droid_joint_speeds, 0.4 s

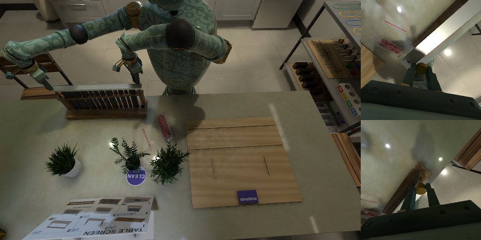R joints 86 39 -48 53 115 -140 -117, 608 -420 268, 1 1 -100, -8 -100 -1, 26. L joints 141 -7 -113 106 146 -69 92, 333 -71 279, 4 2 -100, -34 -94 -3, 26. Torso joints 300. Base. Camera 754 454 1013, -41 -24 -88, -54 84 2

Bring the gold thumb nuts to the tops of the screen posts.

[0.01, 0.00, 0.00, 0.01, 0.02, -0.01, 0.02, 1.00, 0.11, -0.02, 0.06, -0.07, 0.11, -0.16, 0.01, 1.00, 0.002, 0.000, 0.000, 0.000]
